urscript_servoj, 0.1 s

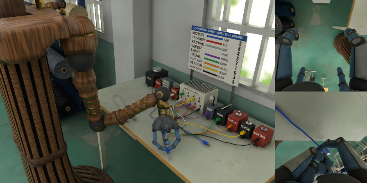R joints -62 17 102 131 -47 -113 55, 335 -539 846, -23 -39 -89, -47 -76 45, 0, tips 0 33 124, 9 -1 163, -1 -29 69, -9 -1 163. L joints 107 95 -77 115 101 -100 142, 399 649 1162, 0 0 -100, 67 -74 0, 195, tips 0 110 179, 110 0 179, 0 -110 179, -110 0 179. Torso joints 342. Base. Camera -352 -1149 1640, 57 69 -45, 77 -64 -2
servoj([-1.0764, 0.2936, 1.7831, 2.2888, -0.8229, -1.9639, 0.9663]) # right
rq_move(255) # right
set_thumb([0.000, 0.033, 0.124]) # right
set_index([0.009, -0.001, 0.163]) # right
set_middle([-0.001, -0.029, 0.069]) # right
set_ring([-0.009, -0.001, 0.163]) # right
servoj([1.8641, 1.6595, -1.3379, 2.0107, 1.7541, -1.7388, 2.4797]) # left
rq_move(0) # left
set_thumb([0.000, 0.110, 0.179]) # left
set_index([0.110, 0.000, 0.179]) # left
set_middle([0.000, -0.110, 0.179]) # left
set_ring([-0.110, 0.000, 0.179]) # left
set_torso([0.342])
set_base([0.000, 0.000, 0.0000])

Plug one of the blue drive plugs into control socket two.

servoj([-1.1545, 0.4493, 1.8881, 2.3462, -0.9771, -1.8864, 0.9351]) # right
set_thumb([0.000, 0.033, 0.123]) # right
set_index([-0.004, -0.001, 0.153]) # right
set_middle([0.001, -0.026, 0.059]) # right
set_ring([0.004, 0.000, 0.153]) # right
servoj([1.8642, 1.6596, -1.3372, 2.0104, 1.7550, -1.7391, 2.4795]) # left
